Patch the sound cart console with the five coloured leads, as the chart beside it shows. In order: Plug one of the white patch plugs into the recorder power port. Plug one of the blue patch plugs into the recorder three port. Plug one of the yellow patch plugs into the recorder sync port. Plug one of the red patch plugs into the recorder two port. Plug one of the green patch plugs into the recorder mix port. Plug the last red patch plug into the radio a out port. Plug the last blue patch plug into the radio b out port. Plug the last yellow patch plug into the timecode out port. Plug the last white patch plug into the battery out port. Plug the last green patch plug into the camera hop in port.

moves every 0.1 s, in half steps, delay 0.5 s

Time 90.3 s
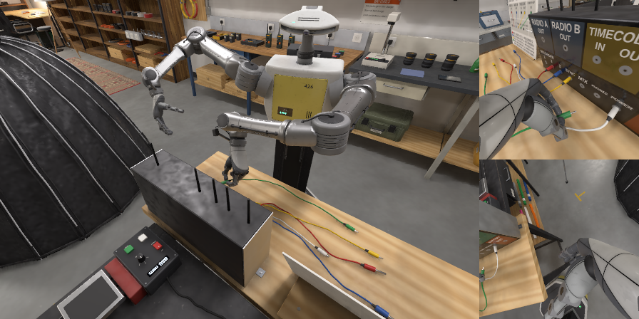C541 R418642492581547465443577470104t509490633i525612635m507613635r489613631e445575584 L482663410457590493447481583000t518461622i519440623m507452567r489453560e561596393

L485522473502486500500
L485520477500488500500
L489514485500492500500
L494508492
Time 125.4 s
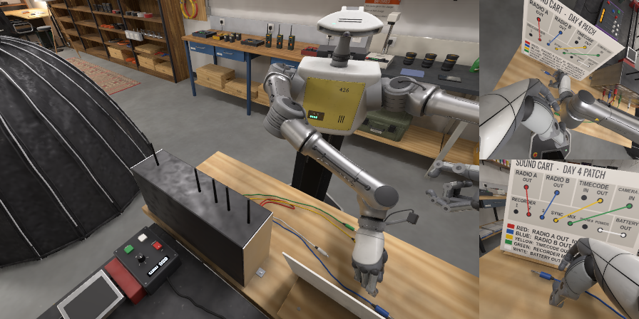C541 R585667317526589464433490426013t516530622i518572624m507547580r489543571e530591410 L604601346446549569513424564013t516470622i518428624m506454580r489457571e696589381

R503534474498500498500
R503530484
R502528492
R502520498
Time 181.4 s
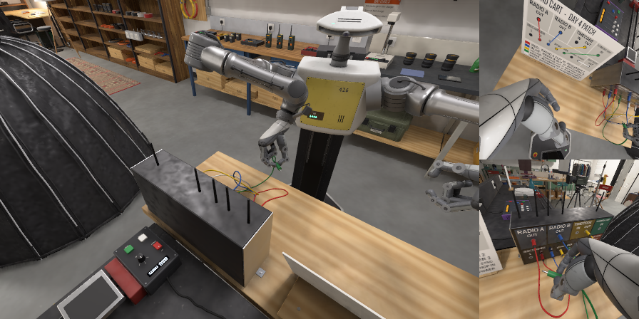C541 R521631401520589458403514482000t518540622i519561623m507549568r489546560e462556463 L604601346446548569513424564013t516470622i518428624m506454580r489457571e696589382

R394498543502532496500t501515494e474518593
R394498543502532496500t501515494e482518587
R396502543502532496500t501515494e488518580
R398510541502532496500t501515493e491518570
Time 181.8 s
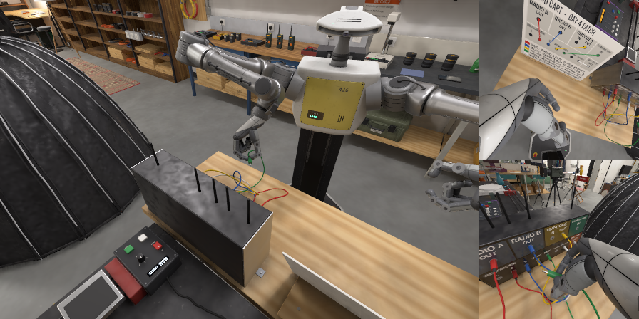C541 R498631409514589456402517505000t518540622i519561623m507549568r489546560e453559484 L604601346446549569513424564013t516470622i518428624m506454580r489457571e696589381

R402520536502530496500t501515493e494518554
R413528526502528496500t501515494
R423536515502526496500t501515494
R440536501500524498500t501515494
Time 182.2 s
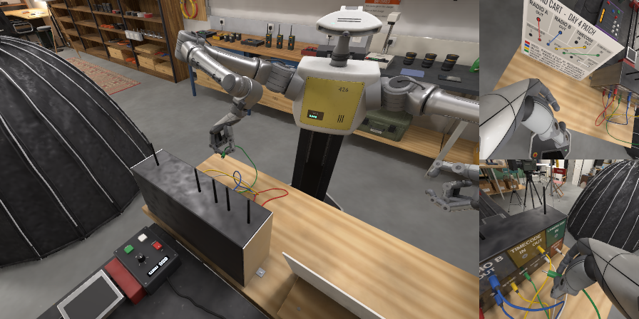C541 R476631418507589455406521526000t518540622i519561623m507549568r489546560e449563504 L604601346446549569513424564013t516470622i518428624m506454580r489457571e696589381

R457532488500520498500t501515493
R473524481500516498500t501515494
R481518479500514498500t501515494
R489510485500510500500t501515494
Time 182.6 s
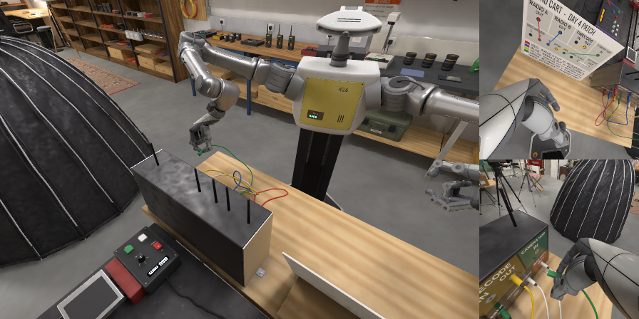C541 R456636424501589455414524545000t518540622i519561623m507549568r489546560e448567513 L604601347446549569513424564013t516470622i518428624m506454580r489457571e696589381

R494504492t501515493i502487493
R498500496t501515493
Rt501515494
Rt501515494
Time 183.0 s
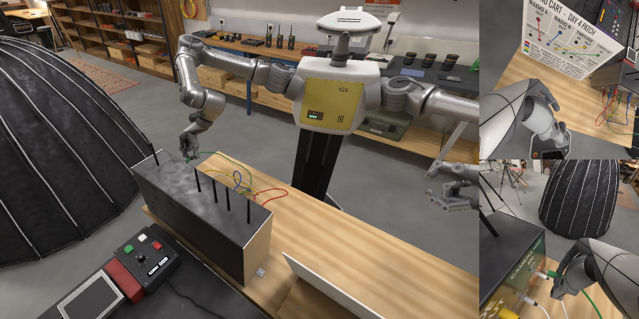C541 R448643422497590456422526557000t518540622i519561623m507549568r489546560e447569507 L604601346446549569513424564013t516470622i518428624m506454580r489457571e696589381

R500498502500502500500t501515494
Rt501515494
Rt501515494
Rt501515494
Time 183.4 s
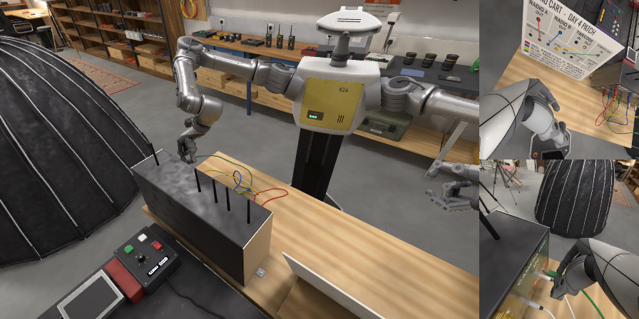C541 R446644419496590456423526559000t518540621i519561623m507549568r489546560e447569505 L604601346446549569513424564013t516470622i518428624m506454580r489457571e696589381

Rt501515494
Rt501515494
Rt501515494
R502498500t501515494
R504498500t501515493
Rt501515493
Rt501515494
Rt501515494
Rt501515494
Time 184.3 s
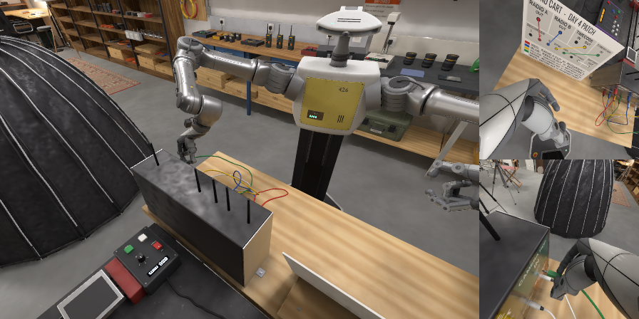C541 R446644419496590456424526560000t518540622i519561623m507549568r489546560e447569505 L604601346446549569513424564013t516470622i518428624m506454580r489457571e696589381

R500498502t501515494
R498498498502502500500t501515494
R496498496502504498500t501515494
R494498496502506498500t501516494i503487494
R494498496t501516494
R496498496t501515493
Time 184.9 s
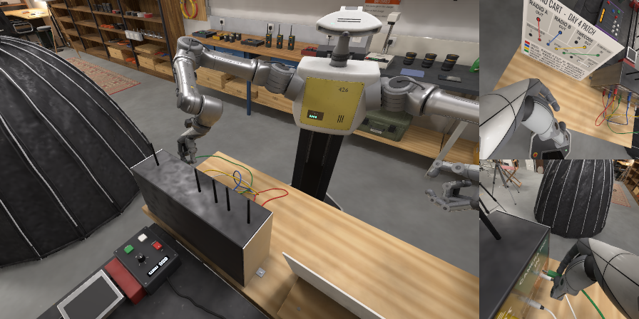C541 R446644419496590456424526560000t518540622i519561623m507549568r489546560e447569505 L604601346446549569513424564013t516470622i518428624m506454580r489457571e696589381

R496498496t501515493
R496498496t501515493i500486493
R496498494t501515493
R502500502t501515493
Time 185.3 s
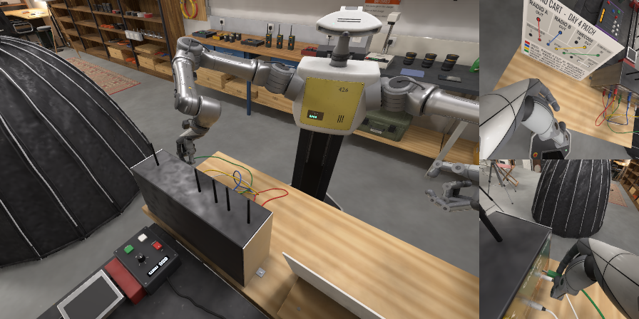C541 R445644418495590458426525563000t518541622i521561623m507549568r489546560e447569503 L604601346446549569513424564013t516470622i518428624m506454580r489457571e696589381

R502500502t501515493
Rt501515493
Rt501515493
Rt502515493
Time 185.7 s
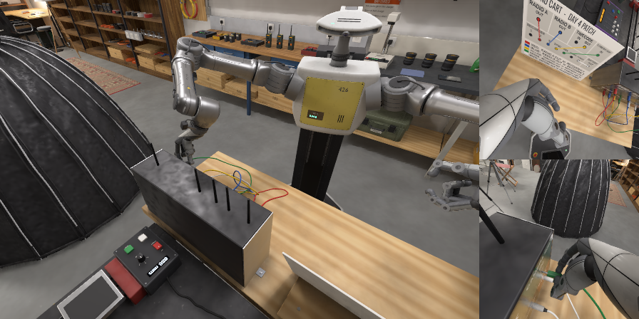C541 R444644417495590458426525563000t518540622i521561623m507549568r489546560e447569502 L604600347446549569513424564013t516470622i518428624m506454580r489457571e696589381

Rt502515493
R502498502t502515493
R504498504t502515493
R506498508t502515493
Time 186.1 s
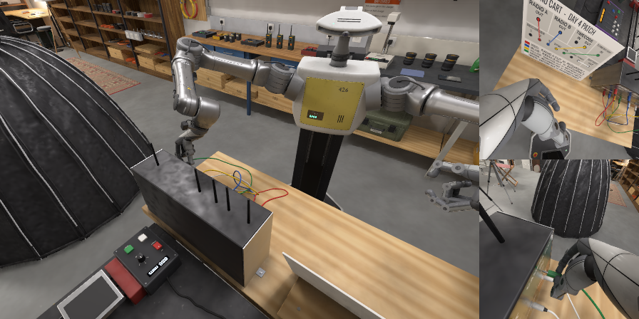C541 R445644417495590458426525562000t518541622i521561623m507549568r489546560e447569502 L604601346446549569513424564013t516470622i518428624m506454580r489457571e696589381

R508498510t502515493
R506498508
R504498506
hold
hold
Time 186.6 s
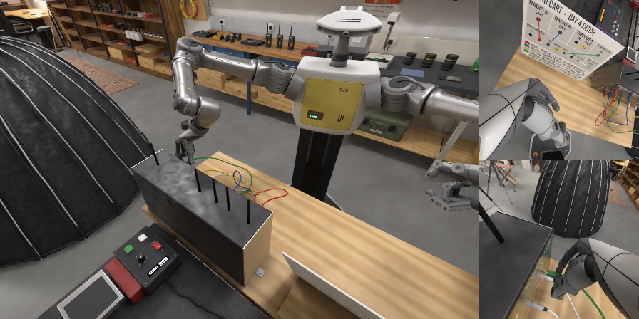C541 R445644418495590458426525562000t518541622i521562624m507549568r489546560e447569503 L604601346446549569513424564013t516470622i518428624m506454580r489457571e696589381

hold
hold
R502498502500502500500
R500496500502506498500
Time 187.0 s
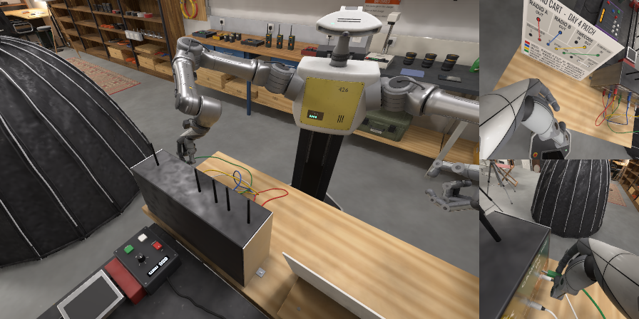C541 R446644419495590458426525562000t518541622i521562624m507549568r489546560e447569503 L604601346446549569513424564013t516470622i518428624m506454580r489457571e696589381

R500496498506508494500
R498496496508510494500
R498496496506510494500
R496498496
R496498496
R496498496
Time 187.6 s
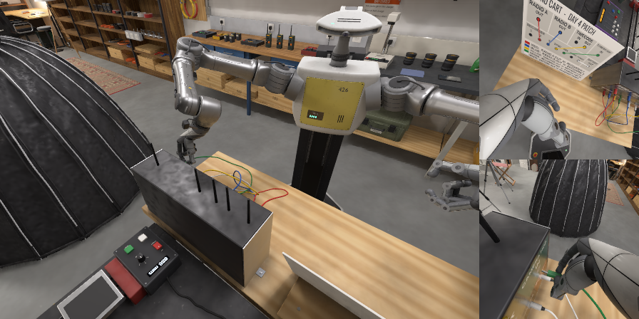C541 R446644419495591459429525565000t518541622i521562624m507549568r489546560e447569502 L604601346446549569513424564013t516470622i518428624m506454580r489457571e696589381

R496498496
R496498494
R496498494
hold
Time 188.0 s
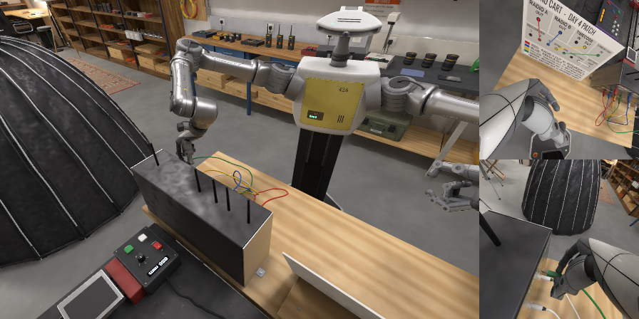C541 R445644417496593462433525569000t518541622i521562624m507549568r489546560e447569499 L604601346446549569513424564013t516470622i518428624m506454580r489457571e696589381

R500498502
hold
hold
hold
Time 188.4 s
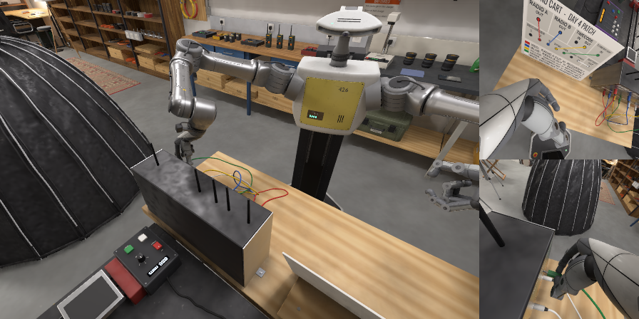C541 R444644416496593462432525569000t518541622i521562624m507549568r489546560e447570498 L604601346446549569513424564013t516470622i518428624m506454580r489457571e696589381

hold
hold
R498500498
R496500494t504521489i502480488
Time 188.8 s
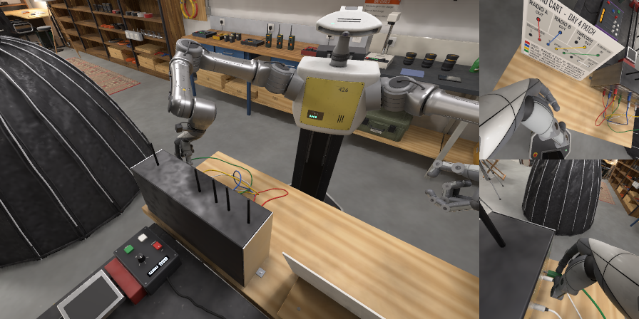C541 R444644416496593462432525569000t518541622i521562624m507549568r489546560e447570498 L604601346446549569513424564013t516470622i518428624m506454580r489457571e696589381

R492498490t505523488i503479487
R491498488t505524488i503478487
R487498487
R485500485
R487500485
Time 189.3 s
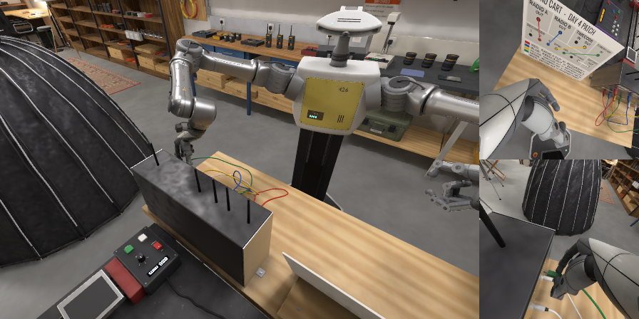C541 R444644416496593462432525569000t518541622i521562623m507549568r489546560e447570498 L604601347446549569513424564013t516470622i518428624m506454580r489457571e696589381

Rt503523489i505477486
Rt503523489
Rt503523489
Rt503523489
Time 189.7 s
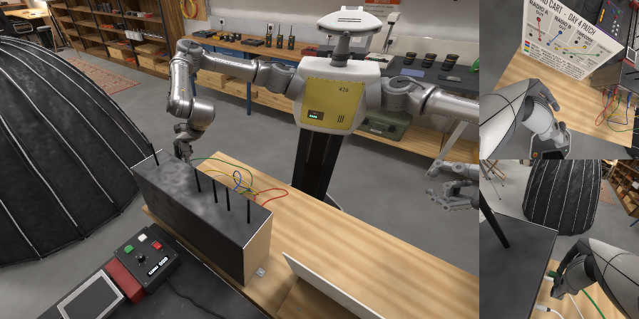C541 R443643415496593463432525569000t518541622i519561623m507549568r489546560e447570496 L604600347446549569513424564013t516470622i518428624m506454580r489457571e696589381

R494500492t503523489
Rt503523489
Rt503523489
Rt503523489
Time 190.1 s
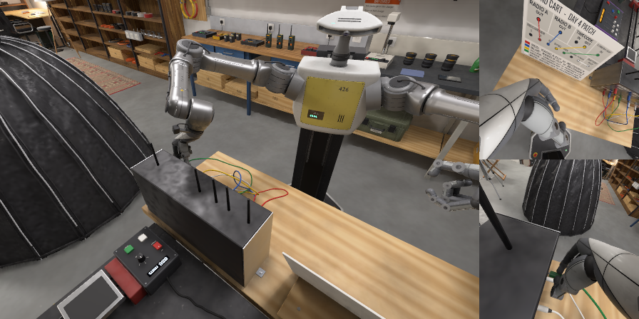C541 R442643414496593463432525569000t518541622i519561623m507549568r489546560e447570496 L604601347446549569513424564013t516470622i518428624m506454580r489457571e695589381

R494500492t503523489
R492500490t503523489
Rt503523489
Rt503523489
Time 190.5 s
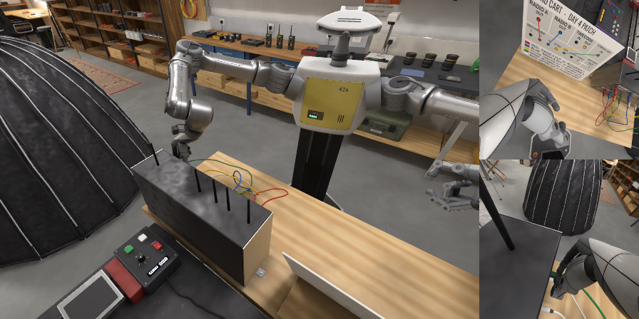C541 R442644414496593462432525569000t518541622i519561623m507549568r489546560e447570496 L604601347446549569513424564013t516470622i518428624m506454580r489457571e696589381

Rt503523489
Rt503523489
R492500490t503523489
R489500487t503523489
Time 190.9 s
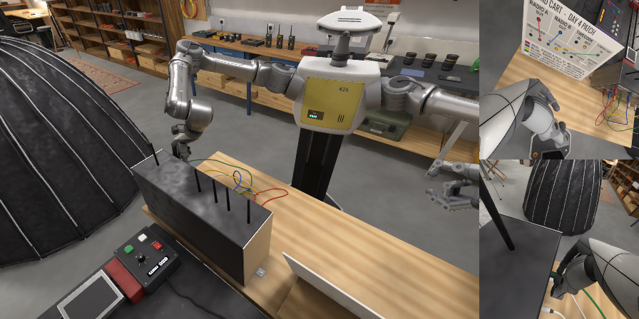C541 R442644414496593462432525569000t518541622i519561623m507549568r489546560e447570495 L604600347446549569513424564013t516470622i518428624m506454580r489457571e696589381

R487498483t503523489
Rt503523489
R491500488t503523488
Rt502523488
Rt503523488
Rt502523488
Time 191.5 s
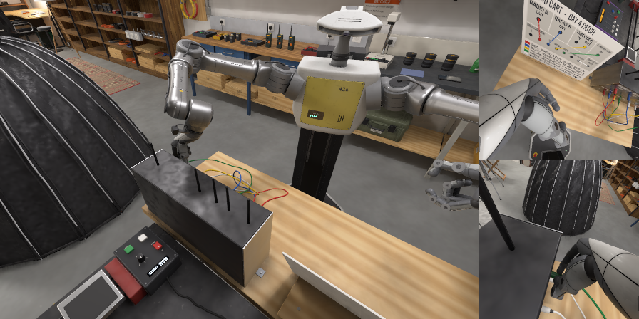C541 R441644413496593462432525569000t518541622i519561623m507549568r489546560e447570495 L604600347446549569513424564013t516470622i518428624m506454580r489457571e695589381

R496498494t502523488
R500498498t502523489
R504498504t502523488
R506498506t502523488
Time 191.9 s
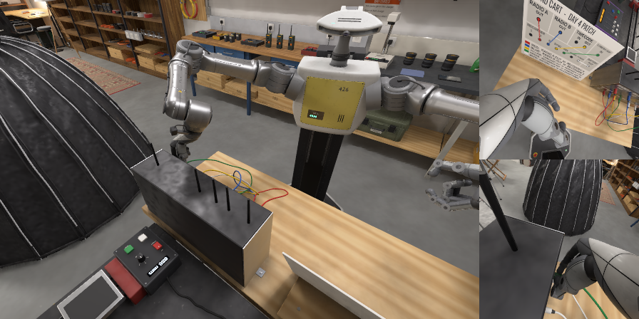C541 R441644413496593463432525569000t518541622i519561623m507549568r489546560e447570494 L604600347446549569513424564013t516470622i518428624m506454580r489457571e695589381

R506498506t503523488
Rt503523488
R506498504t503523488
Rt503523488
Rt503523488
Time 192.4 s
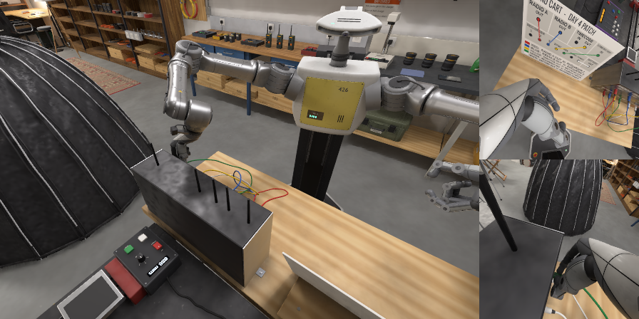C541 R441644413496592462432525569000t518541622i519561623m507549568r489546560e447570496 L604601346446549569513424564013t516470622i518428624m506454580r489457571e696589381

Rt503523488
Rt503523488
Rt503523488
Rt503523488
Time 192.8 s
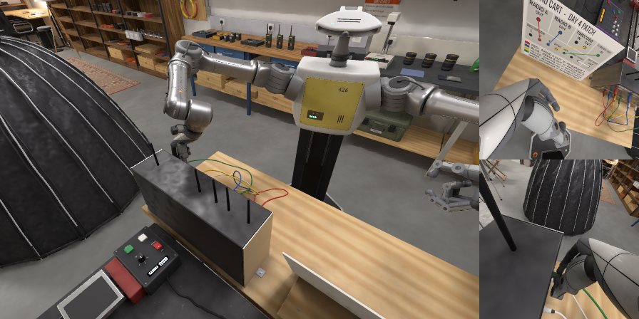C541 R441644413496592462432525569000t518541622i519561623m507549568r489546560e447570496 L604601346446549569513424564013t516470622i518428624m506454580r489457571e696589381

R506498506t503524488
Rt503524488
Rt503524488
Rt503524488
Rt503524488
Rt502518492i504482490 Lt500502500i500499500
Rt500506498i501494497 Lt499505500i499496500
R506498504t500499500i500501500 Lt499509500i499492500
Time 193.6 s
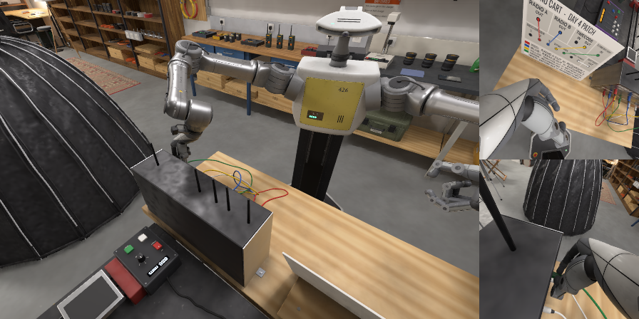C541 R441644413496592462432525569000t518541622i519561623m507549568r489546560e447570496 L604601346446549569513424564013t516470622i518428624m506454580r489457571e696589382

Lt498510500i498490500
R504498502t500499500i500501500 Lt498511504i499490504
R502498502t500499500i500501500 Lt497513507i500490507
R502496502t500497500i500503500 Lt497514510i500490510
R502488506t499493500i499507500m500499503r500499503 Lt498509507i500490507
R503478512t499491500i499510500m500498507r500498506 Lt499507503i500491503
R507466522t498489500i498510500m500498508r500497507 Li500495501
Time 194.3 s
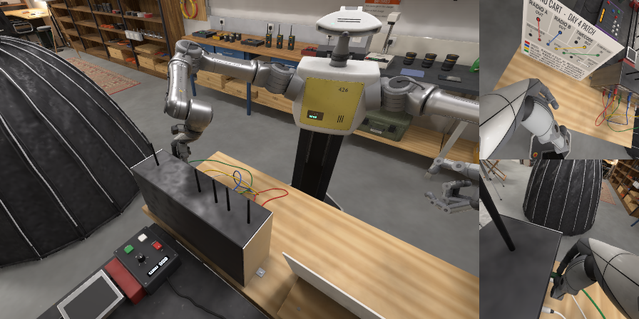C541 R442643414496592462432525569000t518539622i519563624m507549568r489546560e447570496 L604601347446549569513424564028t515480623i516418624m506453580r489457571e696589381

R510456537t498489500i498510500m500499507r500499506 Lt500502500
R516448553t498489500i499510500m500500505r500500505 Lt500501500
R523444567t498489504i499510504r500500503 Lt500501500
R528444581t498489506i500510507r500500502
